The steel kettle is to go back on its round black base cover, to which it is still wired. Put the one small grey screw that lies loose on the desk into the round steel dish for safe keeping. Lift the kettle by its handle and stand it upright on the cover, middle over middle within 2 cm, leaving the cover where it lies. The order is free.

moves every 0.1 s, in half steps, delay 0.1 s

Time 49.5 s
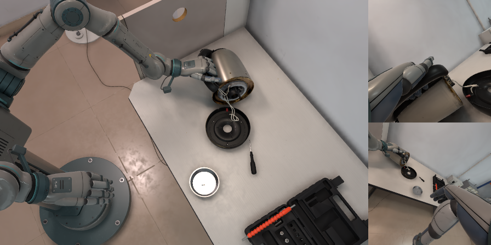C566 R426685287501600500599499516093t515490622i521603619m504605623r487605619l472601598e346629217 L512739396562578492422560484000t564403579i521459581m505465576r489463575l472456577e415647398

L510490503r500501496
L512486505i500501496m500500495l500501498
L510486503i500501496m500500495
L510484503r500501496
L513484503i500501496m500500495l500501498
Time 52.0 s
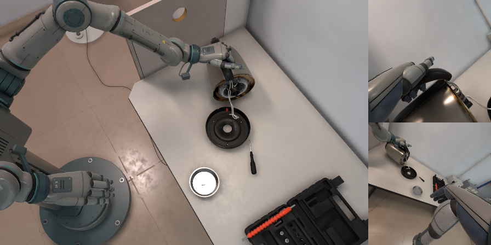C566 R427685287501600500599499516093t515490622i521603619m504605623r487605619l472601598e346629217 L528727401561578492421560485000t564404579i521465572m505471563r489470564l472460572e416649398

L493464477519512492500i500500495e491478495
L493454468524516489500
L491456464529518487500r500500496
L488466461530520488500
L488480461530520488500m500499495
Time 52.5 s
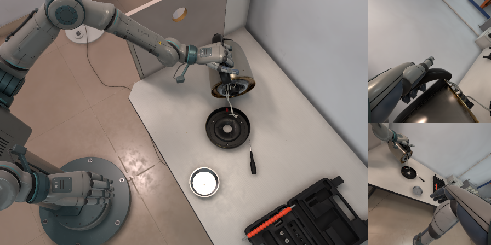C566 R426685287501600500599499516093t515490622i521603619m504605623r487605619l472601598e346629217 L527718393568573499427568508000t565404579i521466572m505471562r489472562l472460572e414643396

L488492461530520486500r500500496
L486500463530520486500
L486502463530520486500i500500495l500501498
L486504463530520486500r500499496
L485506462531520487500
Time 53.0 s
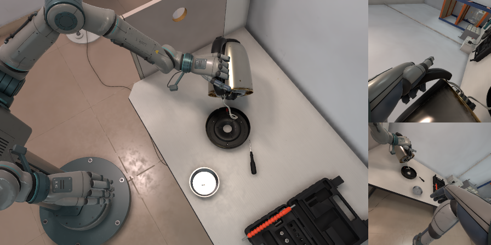C566 R427685287501600500599499516093t515490622i521603619m504605623r487605619l472601598e345629217 L524718383577563505440570539000t565404579i521466571m505472561r489473560l472460571e415641390

L484510463531520487500
L485512465530520486500
L485514465530520486500m500499496r500499496
L482518465531522487500
L481518466531520487500
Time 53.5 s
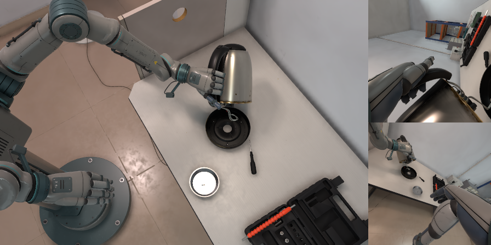C566 R427685287501600500599499516093t515490622i521603619m504605623r487605619l472601598e345629217 L521721373586551505459562567000t565404579i521466572m505472561r489473559l472461571e418643385

L483520468531520487500m500499495e510514490
L483522468530520486500
L483524470530520486500
L481526469531520487500
L483526470533520485500
